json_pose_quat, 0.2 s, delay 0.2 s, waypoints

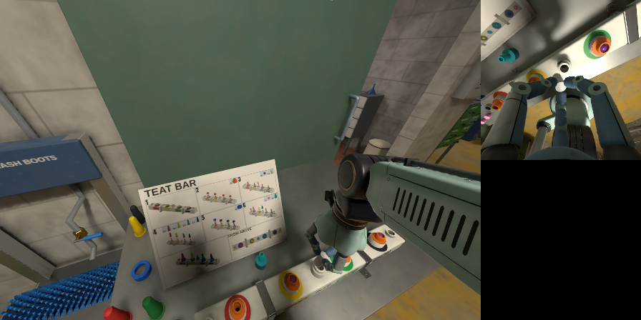R 178 -86 157, 0 0 -100, -87 -49 0, 14, tips 0 -15 146, 13 7 146, -13 8 146. Base. Camera 70 177 575, 77 -29 -56, -36 -93 0
{"arm": {"position": [0.178, -0.086, 0.157], "rotation": [0.001, 0.862, -0.507, 0.002], "gripper": 0.014, "thumb": [0.000, -0.015, 0.146], "index": [0.013, 0.007, 0.146], "middle": [-0.013, 0.008, 0.146]}, "base": [0.000, 0.000, 0.000]}

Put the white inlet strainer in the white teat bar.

{"arm": {"position": [0.180, -0.086, 0.158], "rotation": [0.002, 0.862, -0.507, 0.002], "gripper": 0.001, "thumb": [0.000, -0.007, 0.142], "index": [0.002, 0.000, 0.140], "middle": [-0.003, 0.002, 0.140]}, "base": [-0.002, -0.008, 0.000]}
